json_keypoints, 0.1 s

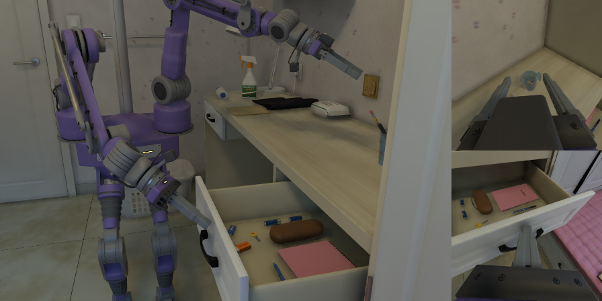R 634 169 131, 41 71 -58, 86 -50 0, 0. L 483 621 436, 52 69 -51, 80 -60 0, 70. Camera 1371 41 554, -92 23 -32, 24 97 -1
{"right": {"points": [584.6, 84.2, 199.7, 625.2, 174.1, 130.7, 642.5, 164.1, 130.7]}, "left": {"points": [421.2, 539.2, 497.2, 519.2, 594.4, 435.7, 447.2, 648.6, 435.6]}}

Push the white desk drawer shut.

{"right": {"points": [585.3, 111.7, 199.6, 625.9, 201.7, 130.7, 643.2, 191.7, 130.7]}, "left": {"points": [421.2, 539.3, 497.2, 519.2, 594.5, 435.6, 447.2, 648.7, 435.6]}}
